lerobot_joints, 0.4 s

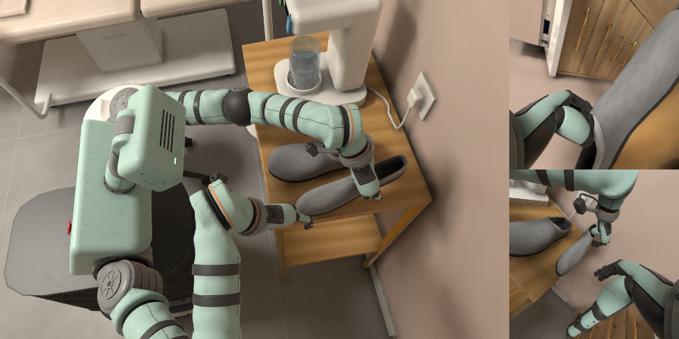R joints 145 83 -68 124 136 -119 114, 511 -167 949, 0 0 -100, 100 0 0, 81, tips 13 -10 103, 18 89 104, 3 90 105. L joints 128 15 -38 45 93 -103 -8, 722 -97 900, 40 24 -88, -16 97 19, 2, tips 13 -30 102, 18 -46 104, 4 -44 104. Torso joints 14. Camera 490 -383 1627, -2 46 -89, 98 -15 -9
{"right_j1.pos": 145.4, "right_j2.pos": 83.0, "right_j3.pos": -67.5, "right_j4.pos": 124.4, "right_j5.pos": 136.0, "right_j6.pos": -118.9, "right_j7.pos": 114.4, "right_grip.pos": 100, "right_thumb_x.pos": 12.6, "right_thumb_y.pos": -10.4, "right_thumb_z.pos": 103.3, "right_index_x.pos": 17.8, "right_index_y.pos": 89.0, "right_index_z.pos": 104.3, "right_middle_x.pos": 3.4, "right_middle_y.pos": 89.6, "right_middle_z.pos": 105.3, "left_j1.pos": 128.4, "left_j2.pos": 15.3, "left_j3.pos": -37.7, "left_j4.pos": 44.8, "left_j5.pos": 93.3, "left_j6.pos": -103.2, "left_j7.pos": -7.7, "left_grip.pos": 3, "left_thumb_x.pos": 12.8, "left_thumb_y.pos": -30.1, "left_thumb_z.pos": 102.4, "left_index_x.pos": 17.8, "left_index_y.pos": -45.7, "left_index_z.pos": 104.0, "left_middle_x.pos": 4.4, "left_middle_y.pos": -44.1, "left_middle_z.pos": 104.2, "t1.pos": 14.1}

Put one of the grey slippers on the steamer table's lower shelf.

{"right_j1.pos": 145.4, "right_j2.pos": 82.9, "right_j3.pos": -67.5, "right_j4.pos": 124.4, "right_j5.pos": 136.0, "right_j6.pos": -118.9, "right_j7.pos": 114.5, "right_grip.pos": 100, "right_thumb_x.pos": 12.6, "right_thumb_y.pos": -10.3, "right_thumb_z.pos": 103.3, "right_index_x.pos": 17.8, "right_index_y.pos": 89.0, "right_index_z.pos": 104.3, "right_middle_x.pos": 3.4, "right_middle_y.pos": 89.6, "right_middle_z.pos": 105.3, "left_j1.pos": 125.9, "left_j2.pos": 20.7, "left_j3.pos": -35.5, "left_j4.pos": 55.7, "left_j5.pos": 97.3, "left_j6.pos": -106.4, "left_j7.pos": 5.6, "left_grip.pos": 0, "left_thumb_x.pos": 16.8, "left_thumb_y.pos": -61.1, "left_thumb_z.pos": 84.5, "left_index_x.pos": 15.7, "left_index_y.pos": -22.2, "left_index_z.pos": 90.1, "left_middle_x.pos": 4.1, "left_middle_y.pos": -31.2, "left_middle_z.pos": 96.6, "t1.pos": 14.2}
